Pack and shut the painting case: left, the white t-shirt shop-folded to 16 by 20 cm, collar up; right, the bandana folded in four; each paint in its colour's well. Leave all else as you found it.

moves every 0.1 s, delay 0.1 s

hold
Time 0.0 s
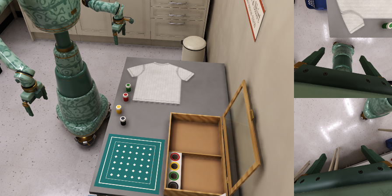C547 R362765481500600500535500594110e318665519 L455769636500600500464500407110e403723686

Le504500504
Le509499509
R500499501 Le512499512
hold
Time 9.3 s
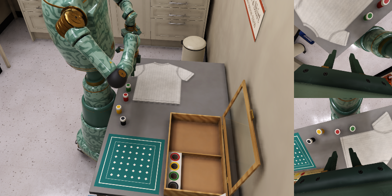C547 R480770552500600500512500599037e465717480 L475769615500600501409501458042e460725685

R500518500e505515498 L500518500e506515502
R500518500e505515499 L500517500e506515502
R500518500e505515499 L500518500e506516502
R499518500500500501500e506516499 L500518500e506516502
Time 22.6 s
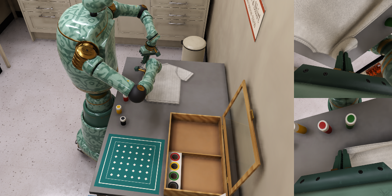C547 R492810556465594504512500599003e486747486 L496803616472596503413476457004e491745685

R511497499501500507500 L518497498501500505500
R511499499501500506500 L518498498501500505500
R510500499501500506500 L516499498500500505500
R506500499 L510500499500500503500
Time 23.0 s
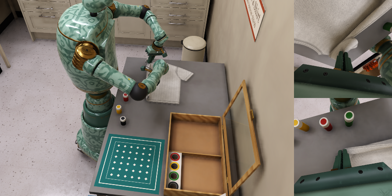C547 R497809556456590505512500599003e488746488 L504802615464593504415469457004e495744680

R502499500500500501500
hold
hold
hold
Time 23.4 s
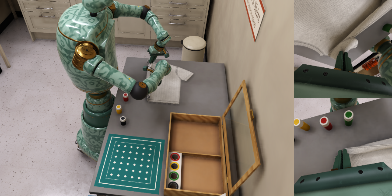C547 R498809556454588505512500599003e489746490 L506802615462593504416468457004e496743679

hold
R504500498500500503500 L506500499500500503500
R508499497501500506500 L513501498501501505500
R511501498501500507500 L517503498501501505500
R511503499501500507500 L517506498501500505500
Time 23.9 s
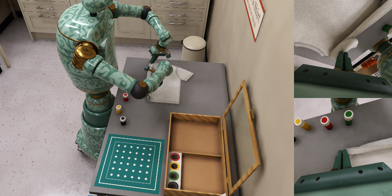C547 R499809555450586506512500599003e489745491 L508802614459591504417464457004e498743676

R509504499500500506500 L515508498501500505500
R509505499500500506500 L514509498500500505500
R509506498501500507500 L513510498500500505500
R508507499501500507500 L513512499501500505500
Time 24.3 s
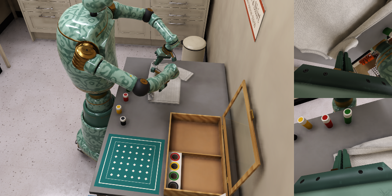C547 R504811554441580507512501599003e491746497 L515806614451587506420458457004e501744669

R507507499501500506500 L511513499501500505500
R507508499501500506500 L510514499501500505500
R506508499501500507500 L509514499501500506500
R506509499501500507500 L508515499500500506500
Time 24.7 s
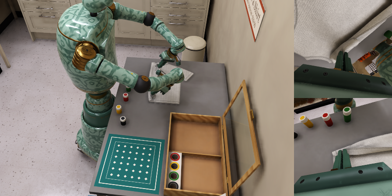C547 R507814554433573508512500599003e492748505 L521811613444583507424452456004e504747661

R506510500500500506500 L506516499500500505500
R503509500500500505500 L505515499501500504500
R501505500500500503500 L503509500
L500503500
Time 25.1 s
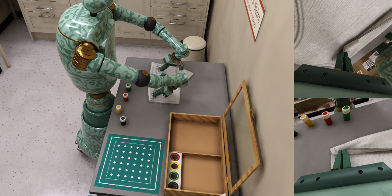C547 R509818554425566509512500599003e491751519 L524818613437577507429446456004e505750651

L499500500500500500500
hold
hold
R499500498500500500511 L501499500500500500510
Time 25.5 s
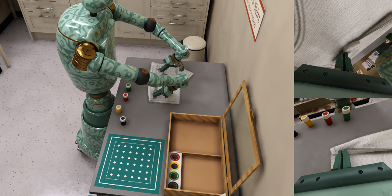C547 R509818554424565509512500599003e491751522 L524819612437577507429446456004e505751650

R499500496500500500525 L502498500500500500520
R499500494e498504490 L503496500
R500499494500500499510 L504498500500500500507
R501498493499500497500 L507498500500500497500
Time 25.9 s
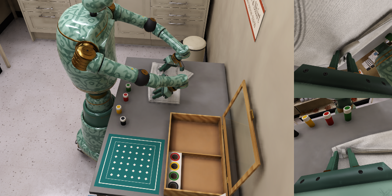C547 R509818552424565509512500599028e491752520 L525818612437577507429446456023e505750649

R502498494499500495500 L509499499499500494500
R505498496499500492500 L511500499499500492500
R508498498499500491500 L514501498499500491500
R512498498499500490500 L517500498499500490500
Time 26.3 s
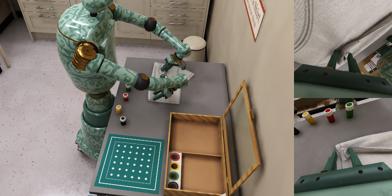C547 R510818550429570508512500599038e491751511 L529818612442581507425450456030e506750650

R514498498499500489500 L518499498499500489500
R516495498499500489500 L519497498499500488500
R517491498499500489500 L519494498498500488500
R516487498499500488500 L518489498498500489500
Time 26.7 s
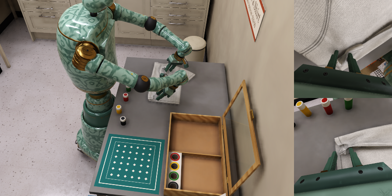C547 R517817549441581507512500599038e491749506 L537817611456590505418462457030e506749652

R514485498499500489500 L515485498499500491500e500496507
R511484498499500491500 L512483498500500493500
R507485499499500493500 L509484499500500495500
R504491500499500496500 L505490500499500497500
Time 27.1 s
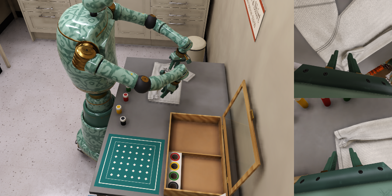C547 R523810548455589506512500599038e492745500 L544811610469595504414473457030e506746655

L501496500
hold
hold
R500499500500500499500 L498499500500498499500
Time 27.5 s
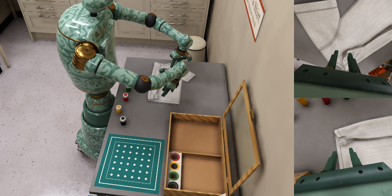C547 R524808548459591505512500599038e493743499 L545809610471596503413475458030e506745656

R502499499 L497498501500496497500
R504499499500500498500 L496498501500493495500
R506499499500500496497 L494498501500491494500
R508499498500500495500 L493498502500489492500
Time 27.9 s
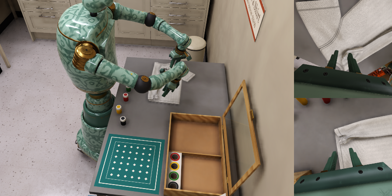C547 R525808548460592505512500599038e493743499 L544809610475597501415479452030e505745659

R510499498499500495500 L491498502500487490500
R511499498499500494500 L490498502499485490500
R511499498499500494500 L490498503499485490500
R511499497500500494500 L490498503499485489500
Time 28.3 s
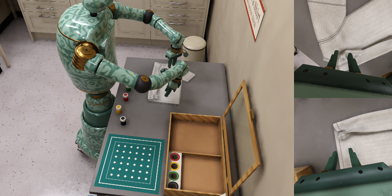C547 R530808547467594504512500599035e493743498 L541808611489599497423490437030e501746669

R510498497500500494497 L490498502499485489500
R510499497499500494500 L490499502500485490500
R511499498499500494500 L490500503500485490497
R511499498499500494500 L490500503499485489500
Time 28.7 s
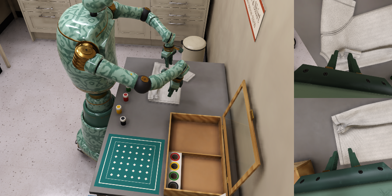C547 R534807546476597503512500599032e493742497 L536807612507600496439501421030e496746677

R511499498500500494497 L490500502499485489500
R511499497500500494500 L489500502497486489500
R511499497499500494500 L488501502495487489500
R510498497499500494500 L487503503494487489500
